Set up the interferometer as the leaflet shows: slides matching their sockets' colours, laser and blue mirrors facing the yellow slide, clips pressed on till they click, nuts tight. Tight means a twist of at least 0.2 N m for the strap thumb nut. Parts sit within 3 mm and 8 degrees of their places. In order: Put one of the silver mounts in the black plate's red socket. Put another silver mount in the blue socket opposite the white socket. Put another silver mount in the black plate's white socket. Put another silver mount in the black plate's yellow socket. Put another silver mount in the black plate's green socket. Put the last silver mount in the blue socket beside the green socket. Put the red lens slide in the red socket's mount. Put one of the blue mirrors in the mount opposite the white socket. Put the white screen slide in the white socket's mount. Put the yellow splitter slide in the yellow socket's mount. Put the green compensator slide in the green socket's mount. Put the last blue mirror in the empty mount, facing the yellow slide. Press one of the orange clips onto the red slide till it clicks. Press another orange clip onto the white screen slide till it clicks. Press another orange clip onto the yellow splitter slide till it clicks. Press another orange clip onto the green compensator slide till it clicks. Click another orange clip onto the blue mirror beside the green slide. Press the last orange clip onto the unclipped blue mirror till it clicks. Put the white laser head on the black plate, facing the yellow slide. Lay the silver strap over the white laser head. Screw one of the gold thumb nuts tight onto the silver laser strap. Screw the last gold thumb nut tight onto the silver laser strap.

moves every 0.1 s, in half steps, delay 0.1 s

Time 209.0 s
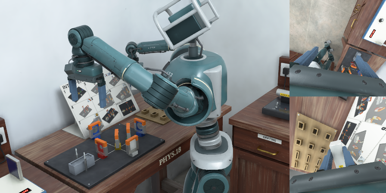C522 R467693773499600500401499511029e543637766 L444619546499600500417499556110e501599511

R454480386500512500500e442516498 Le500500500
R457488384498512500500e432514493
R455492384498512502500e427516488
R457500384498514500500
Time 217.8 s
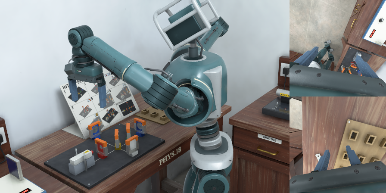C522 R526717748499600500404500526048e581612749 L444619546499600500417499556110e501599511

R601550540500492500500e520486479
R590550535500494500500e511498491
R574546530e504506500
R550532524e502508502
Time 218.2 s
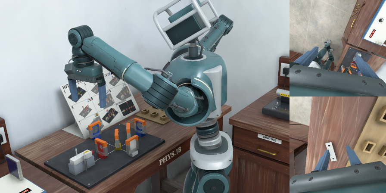C522 R547728756499600500402500522048e585609744 L444619546499600500417499556110e501599511

R529514518
R513504509
hold
hold
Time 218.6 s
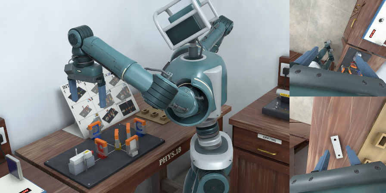C522 R553731759500600500402500522048e586610744 L444619546499600500417499556110e501599511

hold
hold
R500518498500500500490
R500534496
R498528498
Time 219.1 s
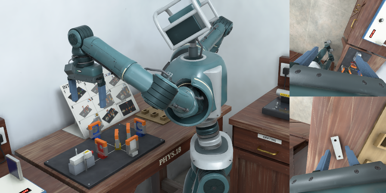C522 R553734758500600500402500522039e585611745 L444619546499600500417499556110e501599511

R500510500
hold
hold
hold
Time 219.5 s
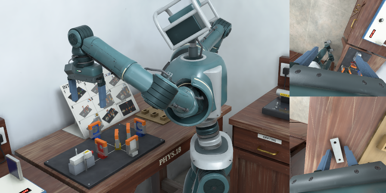C522 R553736758500600500402500522038e584613747 L444619546499600500417499556110e501599511

hold
R500500500500500500462
hold
hold
hold
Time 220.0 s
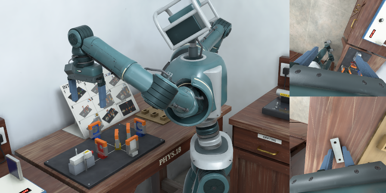C522 R553736758500600500402500522023e584613747 L444619546499600500417499556110e501599511

hold
hold
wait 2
R500480500
R500456500
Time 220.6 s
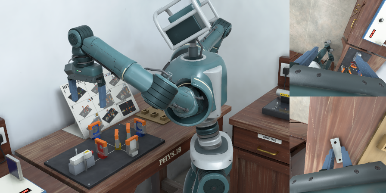C522 R553736758500600500402500522021e584613747 L444619546499600500417499556110e501599511

R500440500e517456465
R500438498e517456461
R500460498e510472475
R500486500
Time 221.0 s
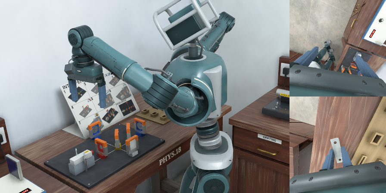C522 R553723758500600500402500522021e587605740 L444619546499600500417499556110e501599511

hold
hold
B500500501
B497498508
